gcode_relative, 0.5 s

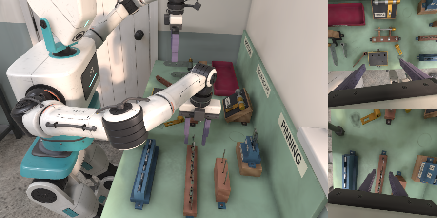R 519 -141 959, -1 0 -100, 99 -11 -1, 49. L 449 231 1134, 0 0 -100, 0 -100 0, 128. Base. Camera 401 -770 1545, 1 81 -58, 100 0 2

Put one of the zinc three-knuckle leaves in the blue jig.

T1 G91 G1 X0.0 Y0.2 Z-25.4 A0.0 B-0.2 C0.0 S21.9
